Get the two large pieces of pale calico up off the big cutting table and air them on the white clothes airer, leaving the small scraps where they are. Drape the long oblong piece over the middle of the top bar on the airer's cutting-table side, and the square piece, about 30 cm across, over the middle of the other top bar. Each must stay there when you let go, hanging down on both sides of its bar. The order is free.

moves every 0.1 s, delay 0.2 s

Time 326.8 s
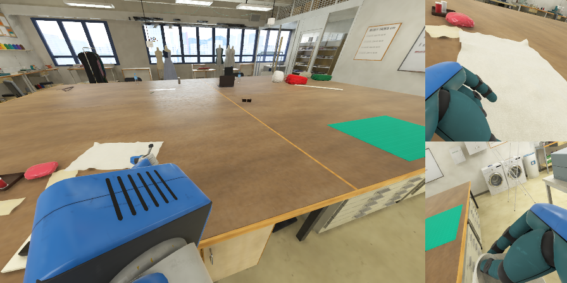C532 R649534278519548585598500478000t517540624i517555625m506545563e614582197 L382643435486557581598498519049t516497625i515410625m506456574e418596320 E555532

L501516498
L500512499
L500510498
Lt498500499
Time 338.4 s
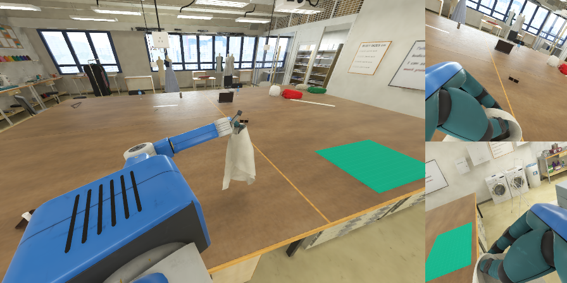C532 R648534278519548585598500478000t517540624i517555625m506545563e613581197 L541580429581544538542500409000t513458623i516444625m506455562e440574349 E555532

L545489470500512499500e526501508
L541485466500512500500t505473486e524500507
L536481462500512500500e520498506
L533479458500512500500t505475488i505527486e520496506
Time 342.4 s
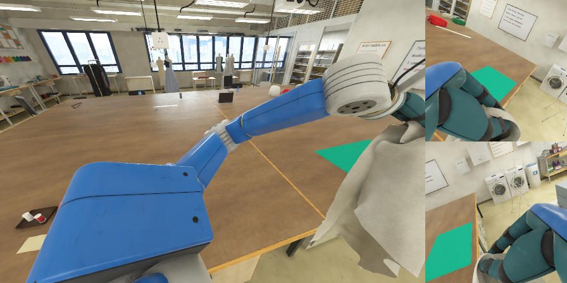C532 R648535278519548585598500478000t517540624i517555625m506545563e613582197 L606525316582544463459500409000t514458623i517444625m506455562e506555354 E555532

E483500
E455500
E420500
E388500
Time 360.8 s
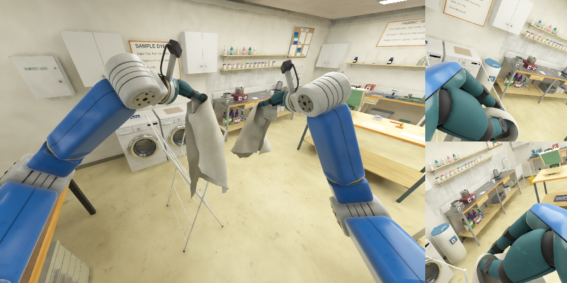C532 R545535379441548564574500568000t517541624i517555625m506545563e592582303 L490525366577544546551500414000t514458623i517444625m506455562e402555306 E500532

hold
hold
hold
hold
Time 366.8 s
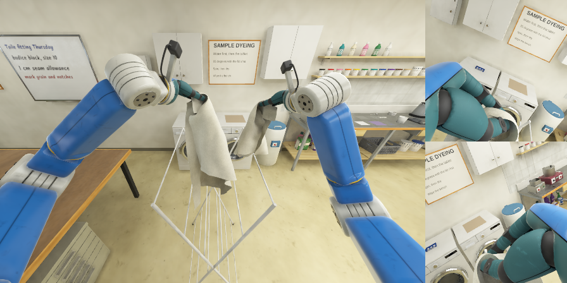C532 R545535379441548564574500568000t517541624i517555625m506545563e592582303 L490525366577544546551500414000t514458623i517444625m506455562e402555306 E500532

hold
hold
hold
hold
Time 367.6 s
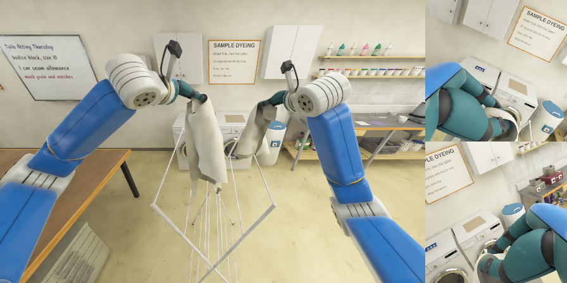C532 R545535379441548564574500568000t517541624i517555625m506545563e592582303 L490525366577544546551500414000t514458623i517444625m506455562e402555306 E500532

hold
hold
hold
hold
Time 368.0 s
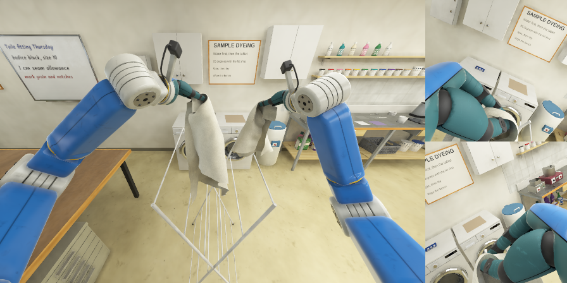C532 R545535379441548564574500568000t517541624i517555625m506545563e592582303 L490525366577544546551500414000t514458623i517444625m506455562e402555306 E500532

hold
hold
hold
hold
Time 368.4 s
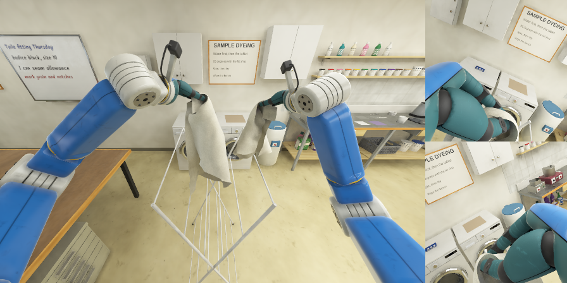C532 R545535379441548564574500568000t517541624i517555625m506545563e592582303 L490525366577544546551500414000t514458623i517444625m506455562e402555306 E500532

hold
hold
hold
hold
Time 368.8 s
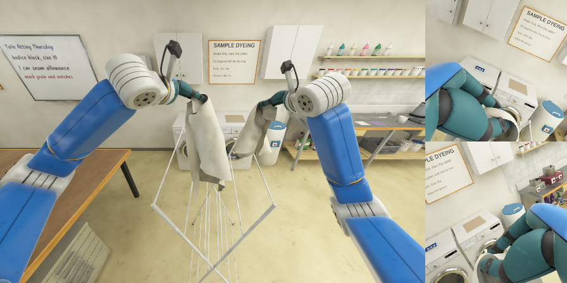C532 R545535379441548564574500568000t517541624i517555625m506545563e592582303 L490525366577544546551500414000t514458623i517444625m506455562e402555306 E500532

hold
hold
hold
hold
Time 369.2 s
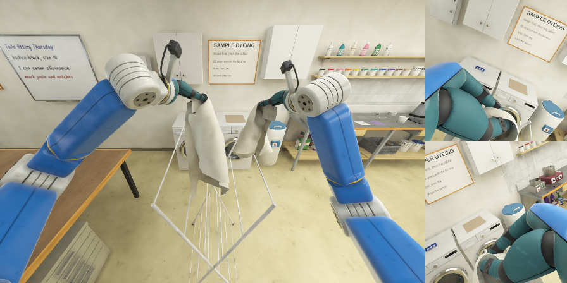C532 R545535379441548564574500568000t517541624i517555625m506545563e592582303 L490525366577544546551500414000t514458623i517444625m506455562e402555306 E500532

hold
R495502502501497501500 L493501506
R490507506501494501500 L486503515
R483514511502490502500 L477507527
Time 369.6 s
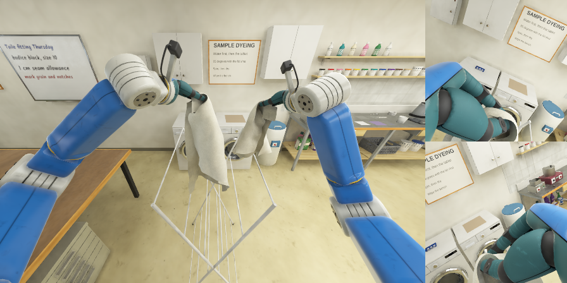C532 R545535379441548564574500568000t517541624i517555625m506545563e592582303 L490525366577544546551500414000t514458623i517444625m506455562e402555306 E500532

R479518515502487502500 L470509534500500500500
R477522517503486503500t500514494i502483493 L466511539
R478523517503486503500 L466510539500500501500
R481525515503486503500t501517493i503480492 L467511537
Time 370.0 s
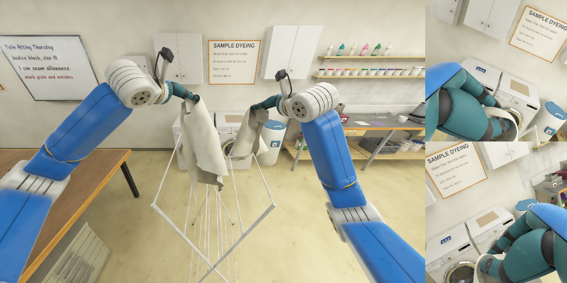C532 R539540383432546557565501576000t517541624i517555625m506545563e589587302 L482528376577544546551500414000t514458623i517444625m506455562e398559304 E500532

R485526514502487502500t502521491i504478489 L467510535t503486494i502516493e494503495
R488529512501491500500t502524489i505475487 L466514530500500500500t503487495i502515494
R490530511500494498500t502523490i505476488 L465516525
R492533510499496497500t501516494i503483493m500501499 L462520519
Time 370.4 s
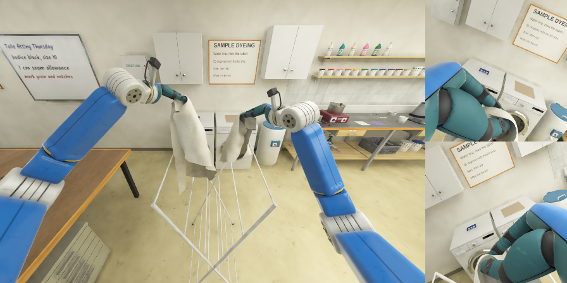C532 R531551390420541544548500587000t516540624i516554625m506545563e587594299 L469533392577545545551500414000t514458623i517444625m506455562e396561301 E500532

R495534510498497497500t501513495i503486494 L460522514
R497535509498497497500 L459525509500500501500
R500533508499497497500 L460527504
R506530507499496497500m500499501 L459528502
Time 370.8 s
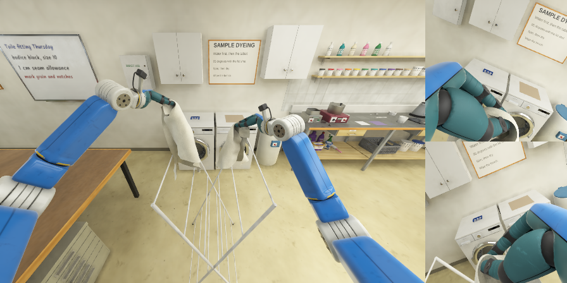C532 R527565395419545538542500591000t516540624i516555625m506546562e585598297 L453542402577545545550500414000t514458623i518445625m506455562e392564296 E500532

R512527507499497497500i501485494 L459530501
R518522507499497498500 L460529501500499501500e489508485
R522519506499497498500 L461530501e490506486
R529514505499497498500 L461531500500499501500t502486494i501516493e492508487
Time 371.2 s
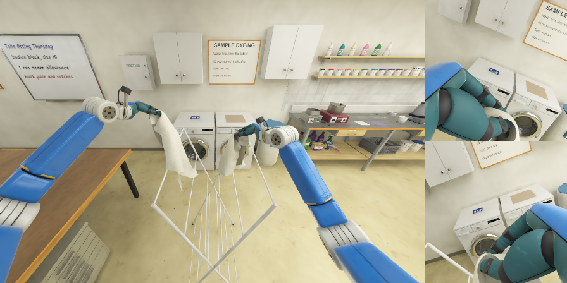C532 R529578399419549533538500593000t517540624i518555625m506545563e586600294 L436554404577546545550500414000t514458623i518445625m506455562e387570289 E500532

R534510504500497499500 L461532499499498501500t502487495i501515494
R537507504500497499500 L462532499499498501500
R540506503500498499500 L462533499499498501500
R541505502500499499500 L465534498499498501500
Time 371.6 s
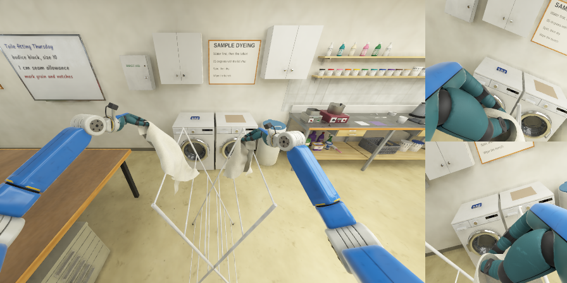C532 R539585401419551529533500594000t516540623i516555625m506545563e591599292 L420568405575547546552500414000t514458623i517445625m506455562e382573283 E500532

R541506501 L467535498500497501500
R540507501 L471538498500497502500
R538509500499501500500 L475541498499497502500
R537513499500502499500 L479543498499497502500
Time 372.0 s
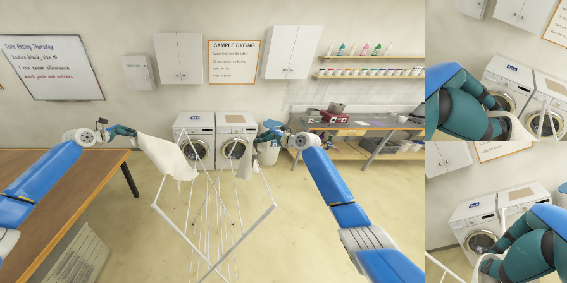C532 R556588403419552527531499595000t516540623i516555625m506545563e597597290 L404582405573549547554500416000t514458623i517445625m506455563e381578279 E500532

R534516498500503500500 L484546498499497501500
R531520498500503501500 L489548498499497501500
R528523498501504501500 L494549498499497501500
R522527498501504501500 L500547498499496502500
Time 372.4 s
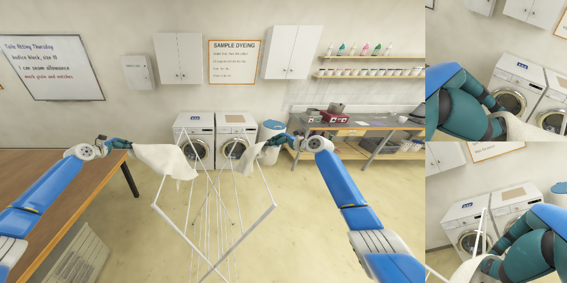C532 R570594404420553529533500594000t516540623i516555625m506545563e600597287 L395600405570551549557500418000t514458623i517445625m506455563e384585277 E500532

R514529498501504502500 L506546498499496502500
R507532498501504503500 L513545498499496502500
R501533498501504503500 L519545498499497501500e514516502
R495535498501504502500 L524543498500497501500
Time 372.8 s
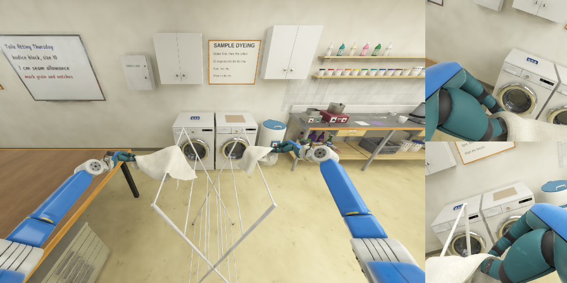C532 R579605404420551533538500592000t516540623i516555625m506545563e600600284 L394621405567553552561500421000t514458623i517445625m506455563e388593277 E500532

R491533498502504502500 L527541498500496501500
R487531498502504503500 L527538498499496501500
R487526498501503503500 L523533498499497501500
R488520499501502502500 L518525498499498501500
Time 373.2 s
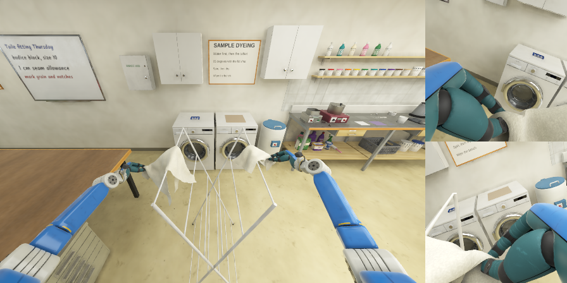C532 R578619404421547538543500590000t516540623i516555625m506545563e596607281 L403639405564554555565500424000t514458623i517445625m506455563e394600277 E500532

R491513499 L512517498
R495506498 L506507498
R498501498
hold
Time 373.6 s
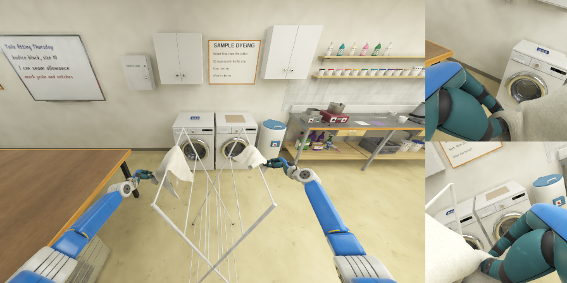C532 R573628404420544542546500589000t516540623i516555625m506545563e591611279 L410651404562556556567500426000t514458623i517445625m506455563e400605278 E500532

hold
hold
hold
R500498499 L501497499
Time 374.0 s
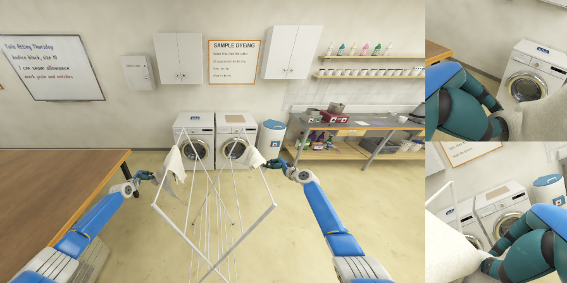C532 R573629404420544542546499589000t516540623i516555625m506545563e591612279 L411651404562556556567500426000t514458623i517445625m506455563e401606278 E500532

hold
R500498499 L502498499
hold
hold
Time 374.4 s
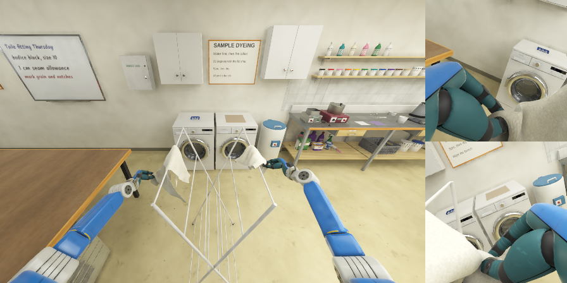C532 R573629404420544542546500589000t516540623i516555625m506545563e591612279 L411651404562556556567500426000t514458623i517445625m506455563e401606278 E500532

L500498498
hold
hold
hold
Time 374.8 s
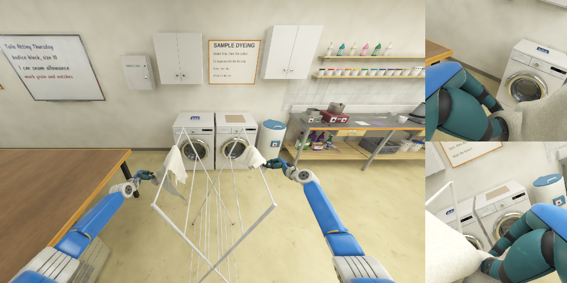C532 R573629404420544542546500589000t516540623i516555625m506545563e591611279 L411651405562556556567500426000t514458623i517445625m506455563e401606278 E500532

hold
hold
hold
hold
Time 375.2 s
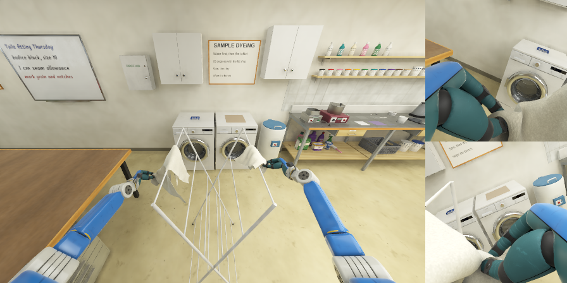C532 R573628404420544542546500589000t516540623i516555625m506545563e591611279 L411651404562556556567500426000t514458623i517445625m506455563e401606278 E500532

hold
hold
hold
hold
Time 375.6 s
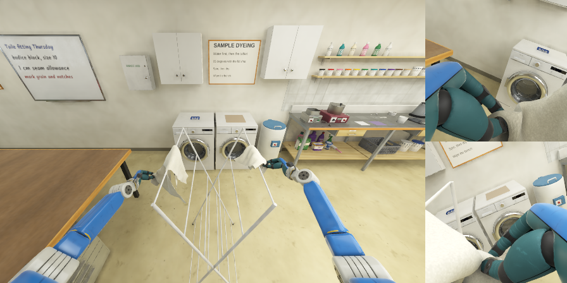C532 R573629404420544542546500589000t516540623i516555625m506545563e591611279 L411651404562556556567500426000t514458623i517445625m506455563e401606278 E500532

hold
hold
hold
hold
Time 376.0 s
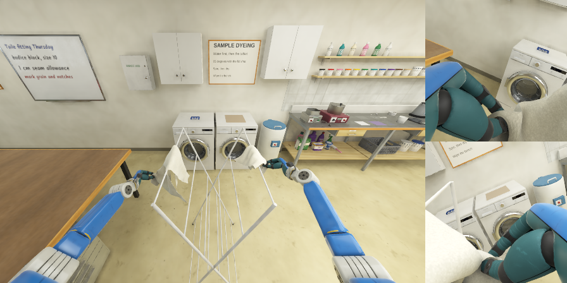C532 R573629404420544542546500589000t516540623i516555625m506545563e591611279 L411651404562556556567500426000t514458623i517445625m506455563e401606278 E500532

hold
hold
hold
hold
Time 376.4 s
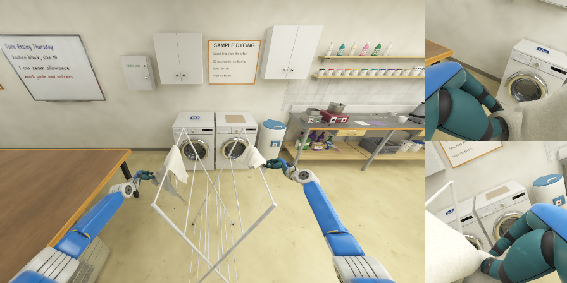C532 R573629404420544542546500589000t516540623i516555625m506545563e591611279 L411651404562556556567500426000t514458623i517445625m506455563e401606278 E500532

hold
hold
hold
hold
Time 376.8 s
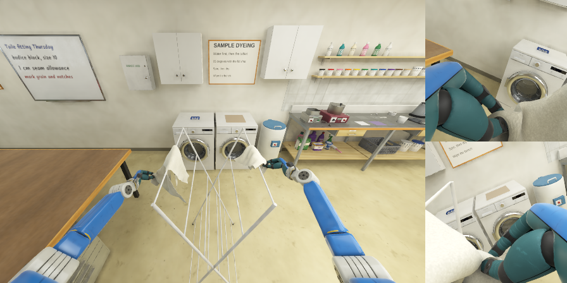C532 R573629404420544542546500589000t516540623i516555625m506545563e591611279 L411651404562556556567500426000t514458623i517445625m506455563e401606278 E500532

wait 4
Rt501510496i502488495m500500501 Lt502491497i501511496m500500501
Rt500495500i500503499m500498503 Lt501506500i499497499m500499503
Rt499479501i499519500m500500506 Lt501522501i498481500m500501508
Rt500474501i499524500m500499506 Lt501527501i498476500m500501509
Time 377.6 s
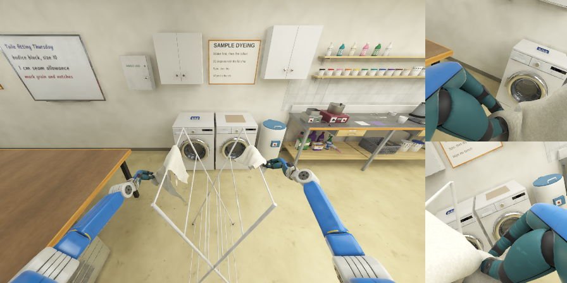C532 R573629404420544542546500589000t516540623i516555625m506545563e591611279 L411651404562556556567500426000t514459623i517445625m506455563e401606278 E500532

Rt500478501i499521501 Lt501522501i499479501m500501507
Rt500489500m500500506 Lt500511500m500501504
Ri500503500 Lm500500502
hold
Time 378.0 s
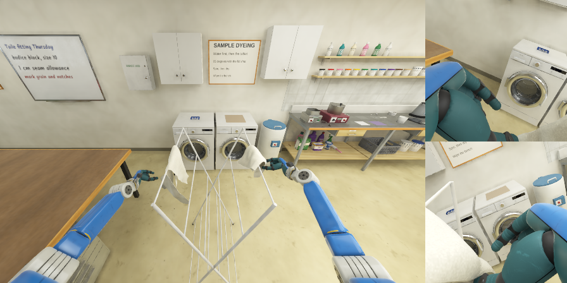C532 R573629404420544542546500589028t515517625i515577625m506543570e591611279 L411651404562556556567500426028t515483625i515423625m506456572e401606278 E500532

hold
hold
R505497495500501500500t500489500i500511500e505498498 L496497495500499500500t500511500i500489500
R513496490499502500500t500481500i500518500 L488497489500498500500t500520500i500482500
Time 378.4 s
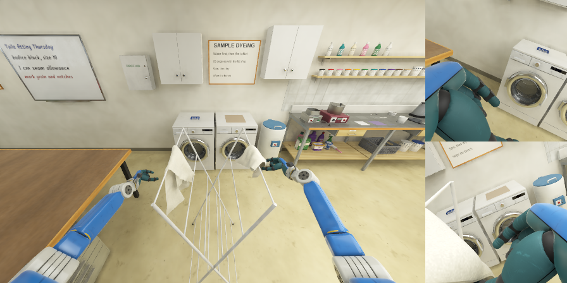C532 R573629404420544542546499589034t515513624i515580625m506544574e591611279 L411651404562556556567500426034t515487624i515420626m506456574e401606278 E500532

R525494481499504499500t500482500i500516500 L478496480500497500500t500519500
R536491473499506498500i500511499 L469495470500497500500i500490499
R540490466498507497500 L465492464501496500500
R538489462498507497500i500502500 L466491460501496500500
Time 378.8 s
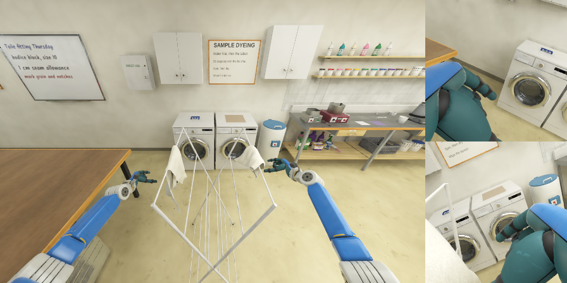C532 R578628400422545543549500587059t515496625i515597626m506544574e594612275 L406651401560556557569500428060t515504625i515403626m506456574e399607273 E500532

R532491459498507497500 L473490458500496500500
R526493455498507498500 L478488456499497500500
R520494452499507499500 L484487454499497500500
R516495448499508499500 L489485451500497501500
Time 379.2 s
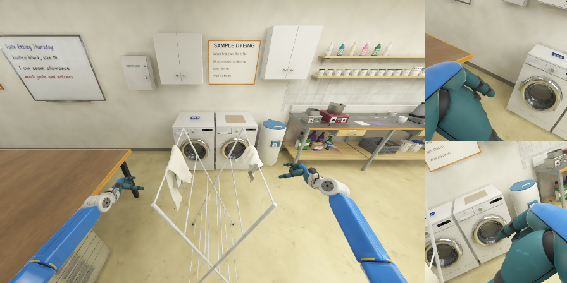C532 R594625387429550550558500582065t515493625i515602625m506544574e603614261 L393648386557556561573500432065t515508624i515399625m506456574e391609258 E500532

R511495448499507499500 L493485452500497501500
R509495452499506499500 L494485456500498500500
R507496461500505500500 L495488465500498500500
R505498472500504500500 L497491475
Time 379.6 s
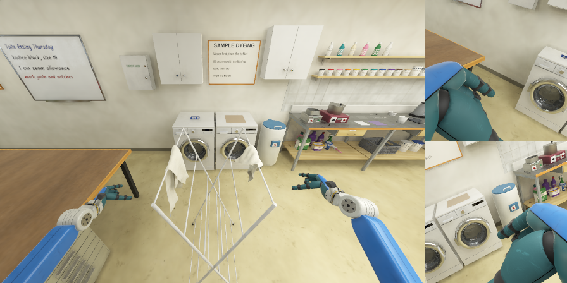C532 R601623367436552556566500575065t515493625i515601625m506544574e605617240 L387643367553557562576501435065t515508624i515399625m506456574e388611238 E500532

R503498484 L499495486
R501499494 L499498494
hold
L500499500
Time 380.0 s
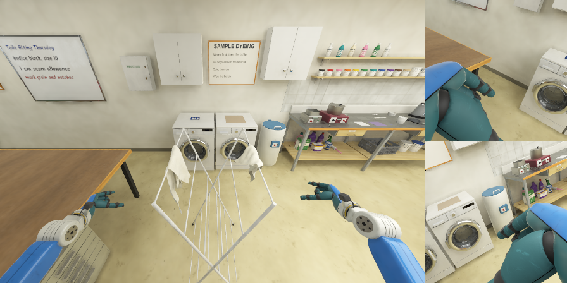C532 R603622356440552560571500571065t515493625i515601625m506544574e604618229 L386639357552557564577501436065t515508624i515399625m506456574e388610228 E500532

hold
hold
hold
hold
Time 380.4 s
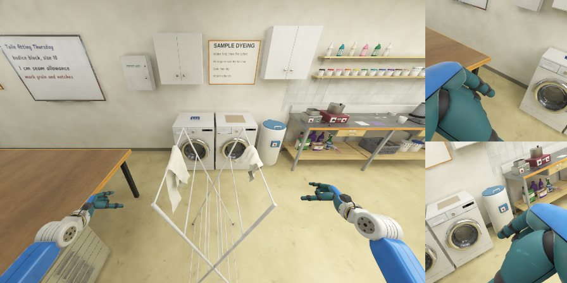C532 R603622355439553560570500571065t515493625i515601625m506544574e604618228 L386640356552557563577500436065t515508624i515399625m506456574e387610226 E500532

hold
hold
hold
hold
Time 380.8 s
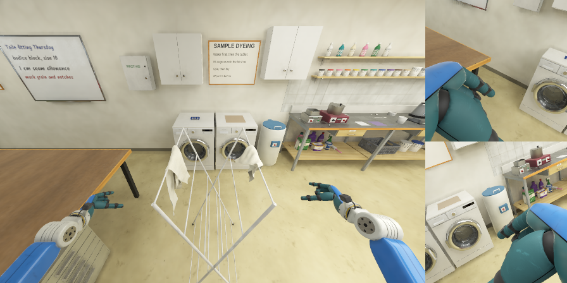C532 R603622355439552560570500571065t515493625i515601625m506544574e604618228 L386640356552557563577500436065t515508624i515399625m506456574e387610227 E500532

hold
hold
hold
hold
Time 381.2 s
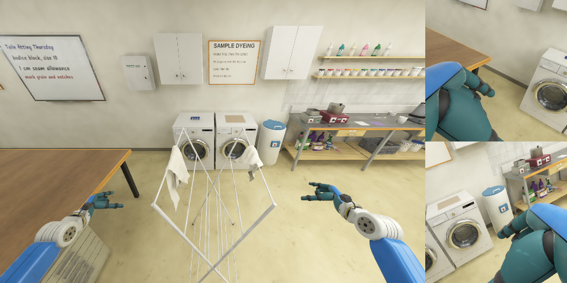C532 R603622355439553560570500571065t515493625i515601625m506544574e604618228 L386640356552557563577500436065t515508624i515399625m506456574e387610227 E500532

hold
hold
hold
hold
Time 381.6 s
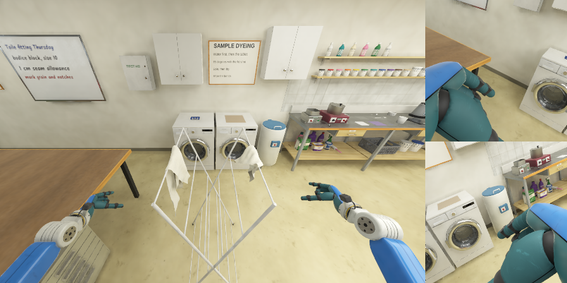C532 R603622355439553560570500571065t515493625i515601625m506544574e604618228 L386640356552557563577500436065t515508624i515399625m506456574e387610227 E500532

hold
hold
hold
hold
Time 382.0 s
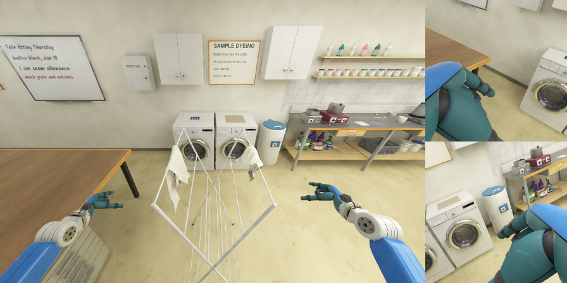C532 R603622355439553560570500571065t515493625i515601625m506544574e604618228 L386640356552557563577500436065t515508624i515399625m506456574e387610227 E500532

done
